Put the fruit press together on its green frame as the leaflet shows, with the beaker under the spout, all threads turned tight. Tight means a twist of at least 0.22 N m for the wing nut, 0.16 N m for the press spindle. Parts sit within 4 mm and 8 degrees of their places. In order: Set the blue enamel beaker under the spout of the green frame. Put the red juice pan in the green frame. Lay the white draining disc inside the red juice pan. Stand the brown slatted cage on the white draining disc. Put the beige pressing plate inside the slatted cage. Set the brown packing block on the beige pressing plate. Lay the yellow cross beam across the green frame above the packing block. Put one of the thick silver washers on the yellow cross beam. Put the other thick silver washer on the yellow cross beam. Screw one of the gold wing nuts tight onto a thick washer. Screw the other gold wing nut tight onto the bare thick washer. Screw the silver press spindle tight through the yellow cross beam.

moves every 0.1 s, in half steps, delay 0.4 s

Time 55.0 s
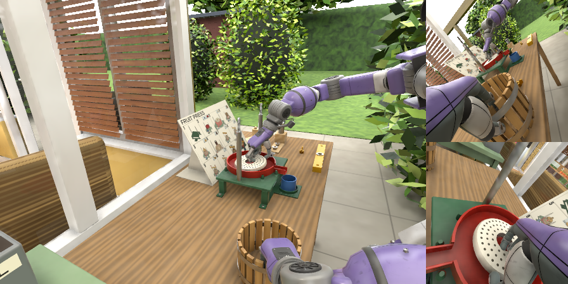C521 R541613472508600502405508471024t517520607i517573607m506545563r490542556e625548512 L528617343499595530503530405004t516461624i524442625m504443626r488438621e594557293

L500468500
L500476500
L500488500
hold
Lt500460475
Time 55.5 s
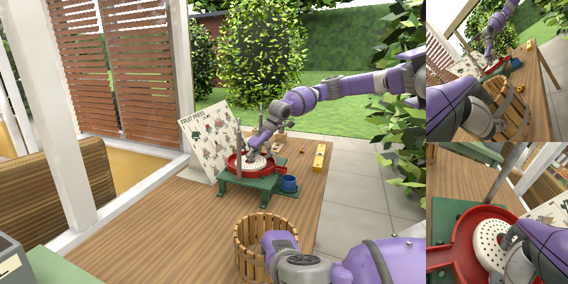C521 R541613472508600502405508471024t517520607i517573607m506545563r490542556e625548512 L528611343500594533499533406002t519460624i520441625m502445625r488442620e594556293

hold
Rt502509498i500491498r499501500
Rt501507498i500493498r500501500 L500494500
Rt500502499i500498499r501500500 L500480500t499460476m504515492r500502500
R502498501t499500500i501501500r501499500 L500462500
R502496501t499498500i501501500r500499500 L502442505
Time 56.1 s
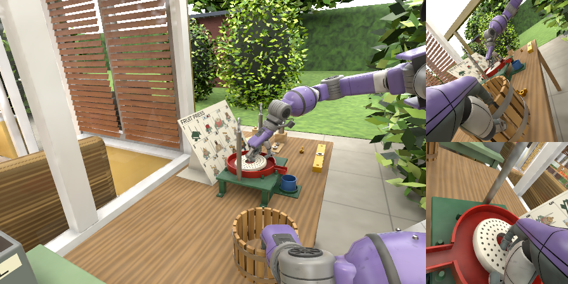C521 R541613472508600502405508471024t517520607i517573607m506545563r490542556e625548512 L528608343500594533499533406001t518460624i520441625m501445625r488442620e594555292

R500494500i501502500 L503426510t498460475r501503499
R500486500t498497500i500502500 L503422520e502468488
R502476501t499497500i499503500m500499502r500499502 L505428532502498501500
R506462502t500498500m500499506r500499505 L509450550t497460476m503515491
R513452505500502500500m500498507r500498506 L513470564
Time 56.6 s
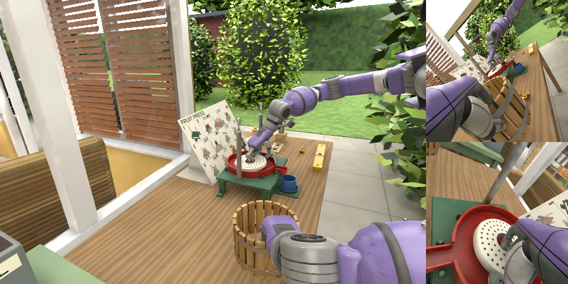C521 R541613472508600502405508471025t517519607i517575608m506545563r491542556e626548512 L528600344500594533499533406001t518460624i520441625m502445625r487442621e595552290

R539450514500508500500m500500506r500499506 L521486582
R567456527500514500500m500500505r500500505 L527488595t496460475m496513493
R586462533500520500500 L535488602502498501500
R594470539499526502500m500500502r500500502e595470532 L539488604e481500517
R593474543499530502500m500500501 L539488602t497461476m501516491r500505498
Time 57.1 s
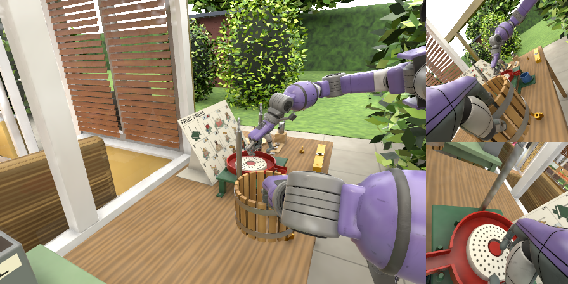C521 R543603473507600502404508472029t516516607i516578608m506543569r490540562e630544515 L531585357499594533500533406002t518460624i521442625m509444626r488441621e594547289

R590476550500534500500 L539488602
R578480565500534500500 L539488602501498503500
R562480582499536502500 L541486604m496514492
R535482596499534502500 L537486603
R513486605500534500500 L534490606e453504559
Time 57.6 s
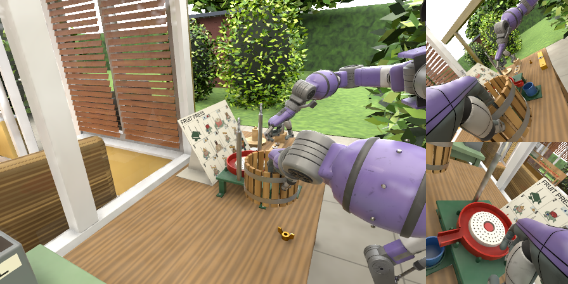C521 R567594483506600501400506495029t516516607i516578608m506543574r490540566e656537523 L540583385499594533501533406002t516460624i520442625m508444626r488440621e588549295

R489492605500534500500 L525492605502498501500m500516491
R474494606502536501500 L518494609
R469498603502536501500 L501498607502498501500
R465500600501534503500 L485502599m505517490
R463504601503534503500 L465510589502498501500
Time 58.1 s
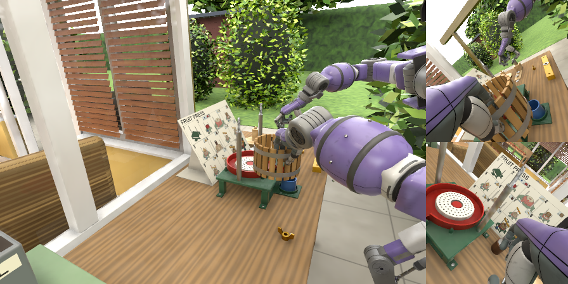C521 R578590504504600499403504525029t516516607i516578608m506543574r490540566e671532523 L549580410498595532501532405002t515460624i520442625m504444626r488439622e579551306

R463508601504534501500 L447518576
R461514601504536501500e445508499 L441522562
R461520601503536503500 L446526548
R462524599503534503500 L461526531
R464532593504530501500 L477524517
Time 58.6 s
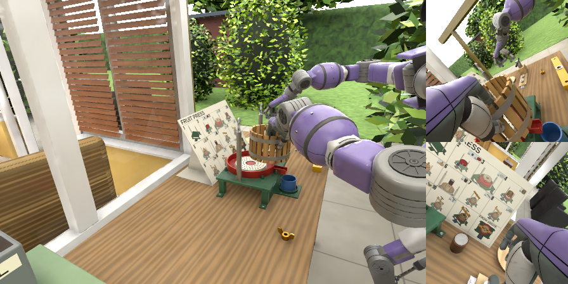C521 R570589533502600498416503555029t516516607i516578608m506543574r490540566e665534523 L548581438497595532503532405002t515460624i520442625m502444626r487440621e568554330

R463532589504526501500 L489514507
R465532585504522501500
R471530568504514501500
R479526546 Lt498461477
R490514522
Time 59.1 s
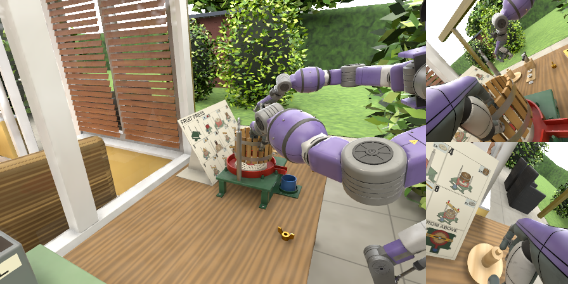C521 R559595560501600498438502579029t516516607i516578608m506543574r490540566e647538521 L537588450497595532503532405002t515460624i520442625m502444626r488440621e566557345

hold
hold
hold
hold
Rt501498504i500503506m500500505
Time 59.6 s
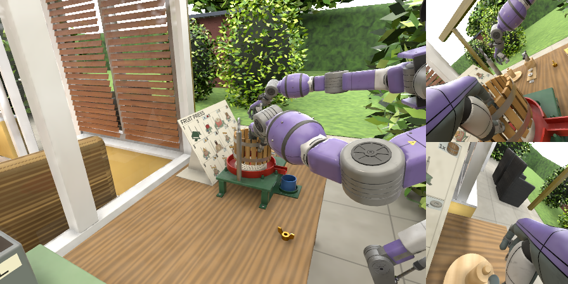C521 R553602576500600500447500585029t516516607i516578608m506543574r490540566e629543515 L536589451497595532503532405002t515460624i520442625m502444626r488440621e566557345

Rt503491512i501512514m499505523
Rt500482516i502521516m499529544
Rt497477511i504522509m500552543
Rt499483504i506511503m501555525
Rt499490500i505505500m501533506
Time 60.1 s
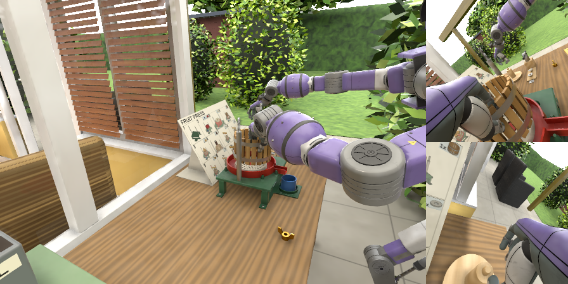C521 R553602576500600500447500585032t517515609i516581612m506543577r490540566e629543515 L536589451497595532503532405002t515460624i520442625m502444626r488440621e566557345

Rm501516500
hold
hold
R499514502500502500500t500504501i501495501m500494500 L494508498503500499500e500500500
R501530503t500509502i500490501m500488500 L489518496503500497500
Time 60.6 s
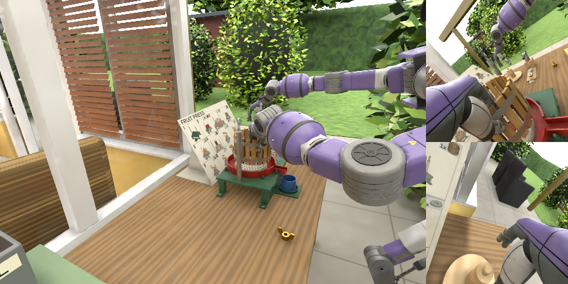C521 R553602576500600500447500585096t516489623i523604625m506602625r490540566e629543515 L536589451497595532503532405002t515460624i520442625m502444626r488440621e566557345

R500538500t500513501i500490500m500488500 L489520496503498497500
R500536500t499513500i500494499m500488500 L494516500
R500532500t499510500i500493499m500488500 L498516499
R502526501t500509500i500491500m500495500 L500516500
R500524500t500505500i500496500m500495500 L500514500
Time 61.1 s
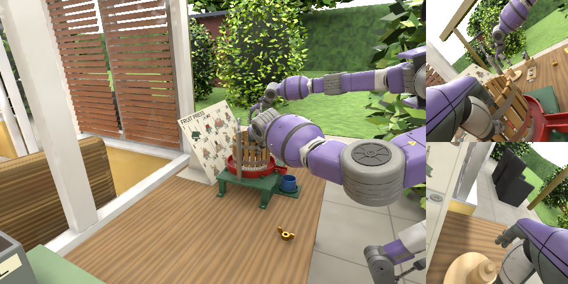C521 R553606576500600500448500585087t516494625i523595627m506597625r490540566e628544514 L535591450498595533504533406002t515460624i520442625m502444626r488440621e566557345

R500520500i500496500 L500512500
Ri500500499m500498500 L501510498
Rt500506500i500496500m500496500r500500499 L500510500
R500500500t500501500i500499500m500499500r499500500
Rm500501500 L500500500
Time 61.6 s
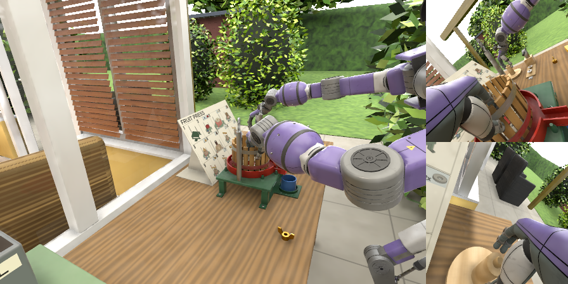C521 R553614576500600500447500585061t515509625i523585626m506585626r490540566e625549511 L534596450498594533504533406002t515460624i520442625m502444626r488440621e567560346

Rr500500501
Rm500501500
Rt500502500i500497500m500497500 L501500498t499470485i500521490m502514492r500505498
Rt500504500i500495500m500495500 Lt498489496i500507497m501505497r500502499
Rt500504500m500495500 Lt500501500i501499500m500499500r500499500
Rt500504500i500495500m500495500 Lt500501500i503499500r500498500
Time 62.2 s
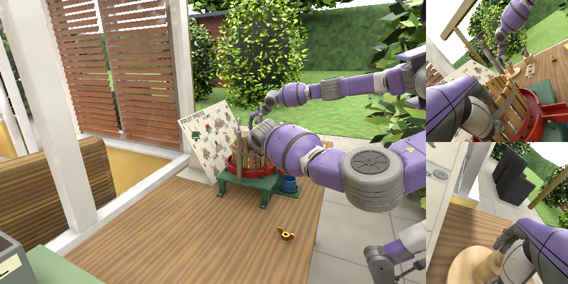C521 R553615576500600500448500585057t515511625i523583625m506583626r490540566e624549511 L534598450498594533504533406002t515460624i520442625m502444626r488440621e568562346

Rt500504500i500495500m500495500 Lt500502500i501499500m500499500r500498500
Rt500504500i500495500m500495500 Lt500502500i500498500m500498500r500498500
Rt500504500i500495500m500494500 Lt500506500i500495500m500494499r500495500
Rt500504500i500495500m500494500 Lt500513500i501488500m501489499r500490500
Rt500505500i500495500m500494500 Lt500512500m501490499r500490500
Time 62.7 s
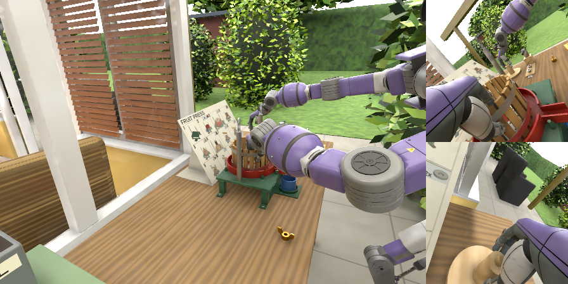C521 R553615576500600500448500585046t515515625i523577625m506577626r490540566e624549511 L534598450498594533504533406007t515463624i520439625m502442626r487438622e568562346

Rt500505500i500495500m500494500 Li501495500m501494500r500495500
Rt500502499i500499499m500499499 Li500501500m501498500r501500500
Rt500507498i500497499m500497498r500500499 Li500502500r500502500
Rt501513497i500495499m500495498r500500497 Lr500502500
Rt501516497i499494499m500493498
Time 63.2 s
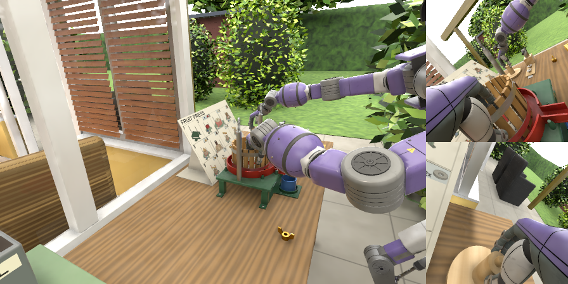C521 R553615576500600500448500585033t515521625i523569626m506569626r490540566e624549511 L534598450498594533504534406031t515475624i521428625m503431625r487427622e568562346

R500496500i499494499r500500497
R500484500i499493498m500492497r500500497
R500468500498500499500r500500497 L500498500
R500446500r500500497 L500496500
R498426499500496500500 L500494500
R499410496500488500500r500501497e530456524 L500488500
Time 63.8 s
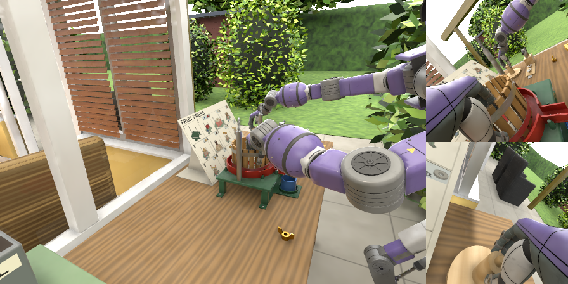C521 R553615576500600500448500585031t515523624i524569625m506568625r490540563e624549511 L534598450498594533504534406032t515477624i521430625m504430625r487429622e568562346

R500398494500480500500e530452522 L500478500
R500390489500476500500e528454517 L500464500
R497388484500474500500r500501498 L501452498
R494394476500472500500 L500450494
R493404468498472499500 L499450485498500499500
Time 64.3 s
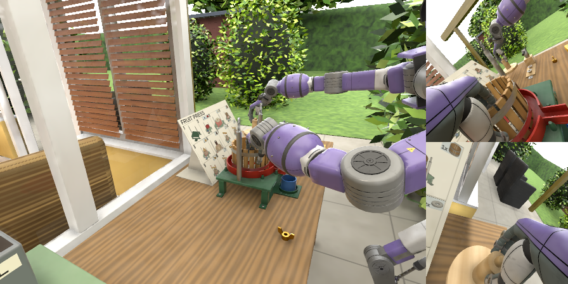C521 R553599576500600500444500583031t515522624i524568625m506568625r490541559e630542515 L534597450498594534504534406032t515477624i521430625m504430625r487429622e568561346

R489422454500474500500 L499452457498494499500e494468457
R486444439500476500500 L496456428496488499500
R478468422500476500500 L497466409494482498500
R465484410498474499500 L498474401492478497500
R451490406498472499500e483496494 L497478397492474497500
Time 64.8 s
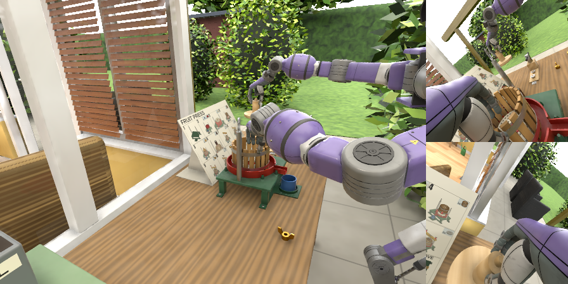C521 R552569569500600500424500565031t515522624i524568625m506568625r490542556e636530519 L534583448498594533505533406032t515477624i521430625m504430625r487429622e565554341

R444490407500470500500e472492490 L499482397492472499500
R439490410500470500500 L501486398491472497500
R434488412498470499500 L502486396491470497500
R433488416498472499500 L499488397491470497500e544472427
R434488414499472502500 L499488397491470495500e546470432
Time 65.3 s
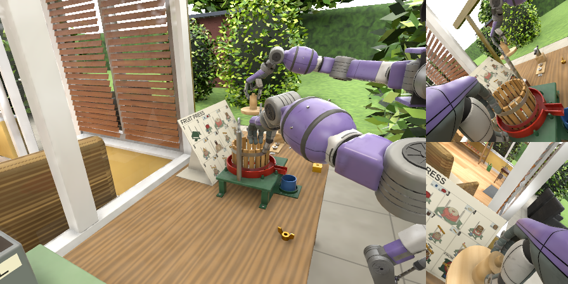C521 R544562549500600500412500547031t515522624i524568625m506568625r490542556e636529519 L533576424494596527522528407032t515477624i521430625m504430625r487429622e569548321

R441490410499472502500 L501488398491472495500e551476436
R451490407500472500500 L500488400491472495500e554476441
R464490402499470502500 L498490399492470493500
R481496395499470502500 L499492397492470493500
R502500394500472500500e499504497 L497492399494472493500
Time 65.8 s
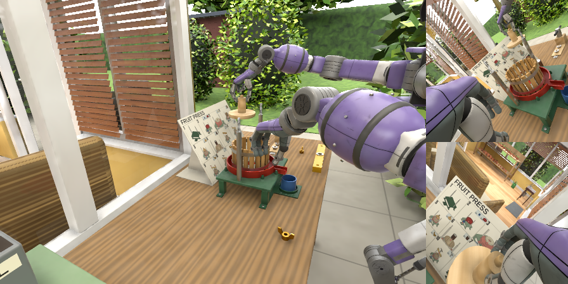C521 R526559525500600500402500520031t515522624i524568625m506568625r490542556e622528512 L533572395490598517549520415032t515477624i521430625m504430625r487429622e581541300

R519502396500474500500e509504505 L492490399494472493500
R533504399500474500500e516508510 L489490396492470493500
R542512403500474500500e515510512 L485492396492470493500
R541520411498480499500e517508513 L476494397494472493500
R536530424498486499500e510514508 L466498407496474492500
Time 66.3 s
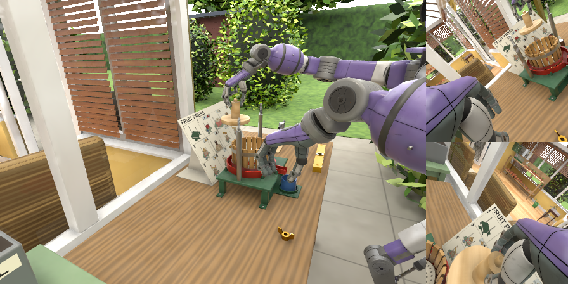C521 R519558497500600500400500493031t515522624i524568625m506568625r490542556e614528507 L533569367492599508571511431032t515477624i521430625m504430625r487429622e597535286

R526532448498492499500 L448500421496478494500
R515534471498496499500 L433506437497482497500
R505522491 L441510457497490497500
R501506498 L456506473498496499500
R500498500 L477502487
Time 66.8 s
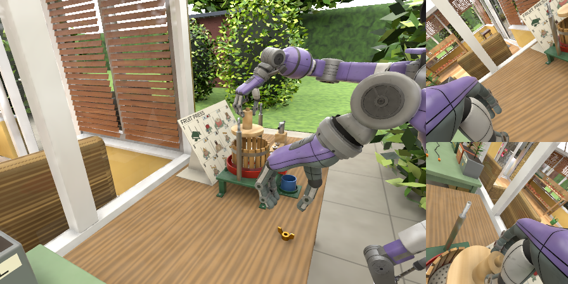C521 R529563472499600500404500473031t515522624i524568625m506568625r490542556e618531509 L528568339498600502588503452032t515477624i521430625m504430625r487429622e607532280

hold
hold
hold
Rt502515497m499493498r500501500
R500500500
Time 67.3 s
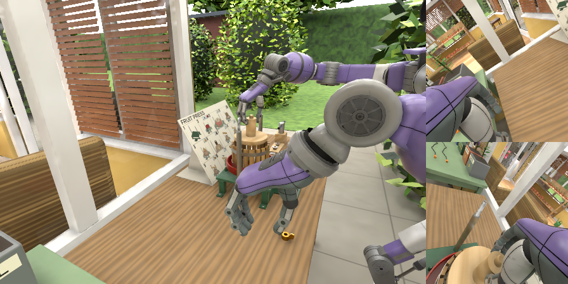C521 R531568468500600500404500471031t515522624i524568625m506568625r490542556e619533510 L515569328500600501592500460032t515477624i521430625m504430625r487429622e601533283

R499508502501500498500
R499518504499500497500
R499522504
R499522502
R500528500
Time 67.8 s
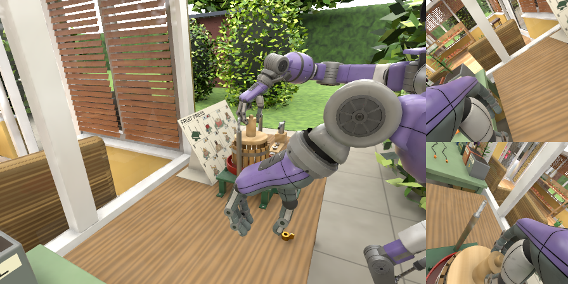C521 R531568468500600500404500471031t516522624i524568625m506568625r490543556e619533510 L515569328500600500592500460032t515477624i521430625m504430625r487429622e601533283

R501538498
R500546500
R500550500
R500550500
R500548500e503514499
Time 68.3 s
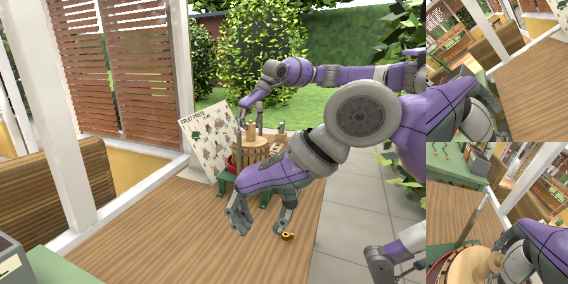C521 R530574469501600499404501471031t516522624i524569625m506568625r490543556e619536510 L515569328500600500592500460032t515477624i521430625m504430625r487429622e601533283

R500538500
R500530500
R500522500t500515497m501493498
R500514500
hold
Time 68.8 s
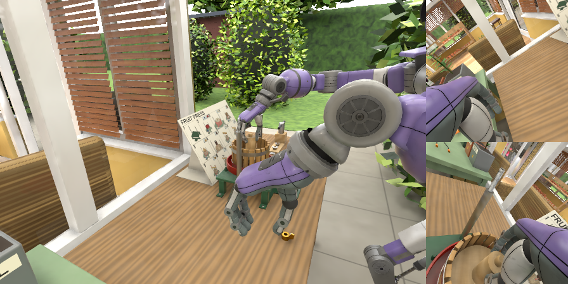C521 R530588469501600499404501471031t516522624i524569625m506568625r490543556e620542510 L515569328500600500592500460032t515477624i521430625m504430625r487429622e601533283

hold
hold
Rt500508498i499496499m500497499
Rt500501500i499500500m500499500
R500498500t500499500i500501500m500501500
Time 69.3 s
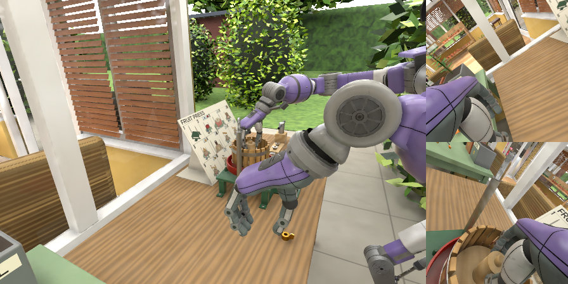C521 R530593469501600499404501471032t515522624i524569625m507568625r490543556e620544509 L515569328500600500592500460032t515477624i521430625m504430625r487429622e601533283

R500494500t500499500i500502500m500502500
R500484500t500498500i500502500m500502500
R501474498t500498500i500503500m500503500
R501462498t500493500i500508500m500509500r500499504
R499454502t500488500i500513500m500514500r500498506
R491454514t500487500i500514500m500515500r500497507
R481460529t500492500r500499505
R466476553r500500504
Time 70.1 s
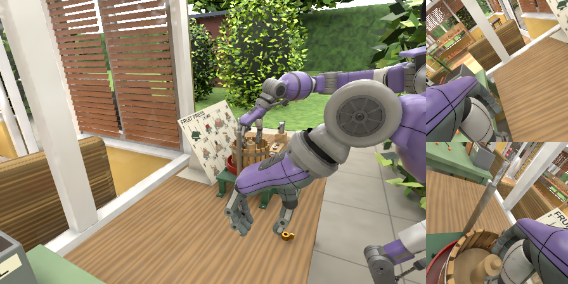C521 R530589468501600499404500471038t515519625i524572625m507572626r490543556e620543510 L515569328500600500592500460032t515477624i521430625m504430625r487429622e601533283

R457492576
R468498588e489492494
R488500598e505492504
R523496596e528494521
R552494591502500501500
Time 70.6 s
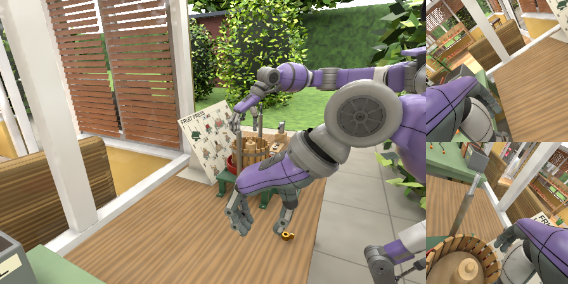C521 R525579477501600499404501471067t515505625i524588625m507588626r490541565e618539509 L515569328500600500592500460032t515477624i521430625m504430625r487429622e601533283

R567490584
R570492577
R565496573
R552506566500500500500
R533530550
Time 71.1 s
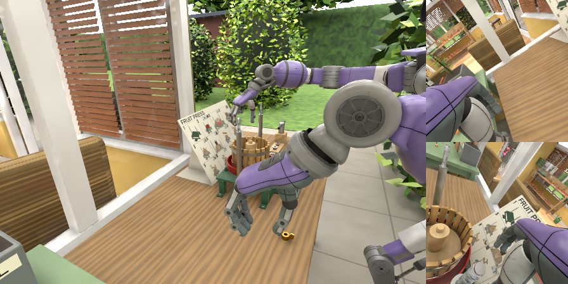C521 R529578502501600499404501471068t515505625i524588625m507588626r490541566e623537512 L515569328500600500592500460032t515477624i521430625m504430625r487429622e601533283

R514556533
R505582521
R502596511e499528496
R502604507502500501500e496530494
R501598504e495534492
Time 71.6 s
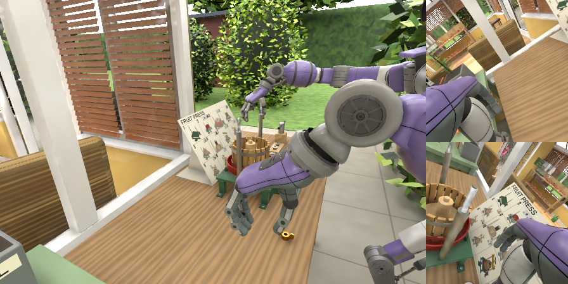C521 R542582519500600500404500471068t515505625i524588625m507588626r490541566e637538518 L515569328500600500592500460032t515477624i521430625m504430625r487429622e601533283

R500576500e493530491
R500556500e495522492
R500528500
hold
hold
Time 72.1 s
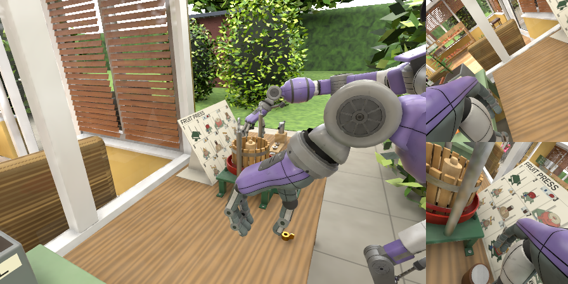C521 R543607522500600500404500471068t515505625i524588625m507588626r490541566e637547517 L515569328500600500592500460032t515477624i521430625m504430625r487429622e601533283

hold
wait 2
R498516499
R497534501
R499542502
R500538500
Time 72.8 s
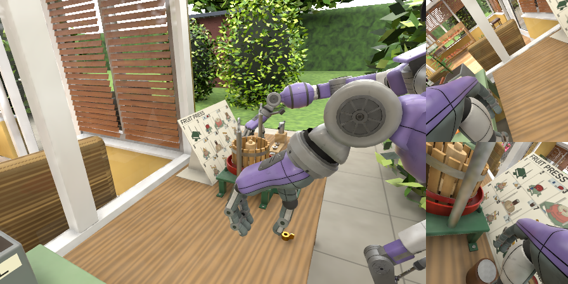C521 R543612522500600500404500471068t515505625i524588625m507588626r490541566e636550516 L515569328500600500592500460032t515477624i521430625m504430625r487429622e601533283

R500530500
R500524500
hold
R501504498
hold
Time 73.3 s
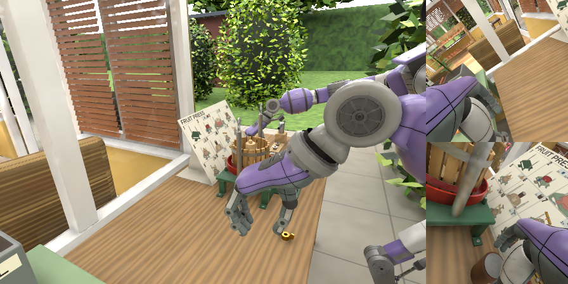C521 R543621522500600500404500471068t515505625i524588625m507588626r490541566e634553514 L515569328500600500592500460032t515477624i521430625m504430625r487429622e601533283

hold
Rt500502500i500497500m500497500
Rt500504500i500495500m500495500
Ri500494500m500495500
Rt500504500i500495500m500495500
Rt500503500i500495500m500495500
Rt500504500i500495500m500494500
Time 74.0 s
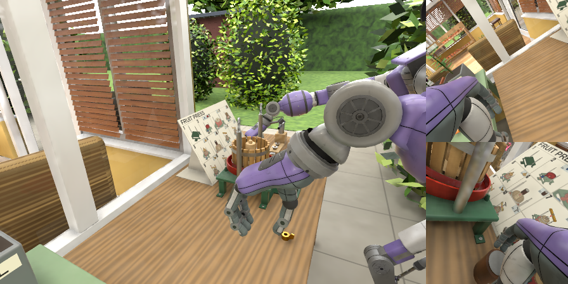C521 R543623522500600500404500471067t515506625i524587625m507588626r490541566e633555513 L515569328500600500592500460032t515477624i521430625m504430625r487429622e601533283

Rt500504500i500495500m500494500
Rt500504500i500495500m500494500
Rt500504500i500495500m500494500
Rt500504500i500495500m500494500
Rt500500499i500495500m500499499
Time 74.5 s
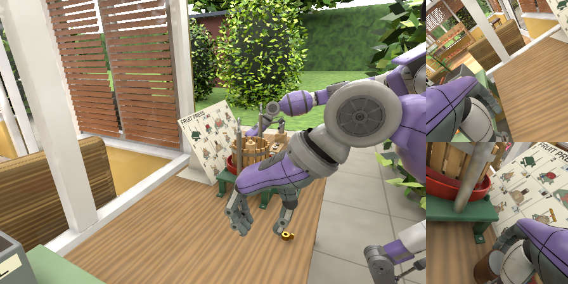C521 R543623522500600500404500471053t515511625i524579625m507579626r490541566e633555513 L515569328500600500592500460032t515477624i521430625m504430625r487429622e601533283

Rt500503500i500499500m500498499
Rt500508499i500499499m499496498r500500499
Rt500513498i499497499m499494498r500500497
R500496500t501513498i499496499
R499484502t500513498i499495499m500493498r500500497
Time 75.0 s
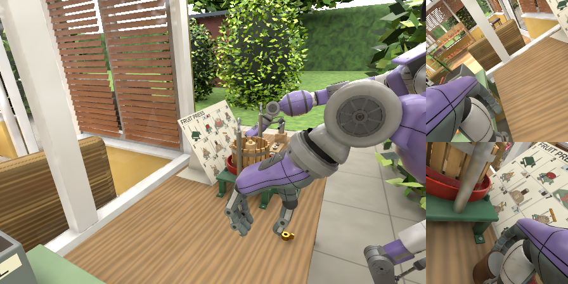C521 R543623522500600500404500471044t515513624i524572626m507573626r490541566e633555513 L515569328500600500592500460032t515477624i521430625m504430625r487429622e601533283

R499468502500502500500i500494499r500500497
R498446499500506500500t500512499
R496428499500510500500r500500497
R492412499500518500500e515456516
R485400501500528500500r500501497e510450514
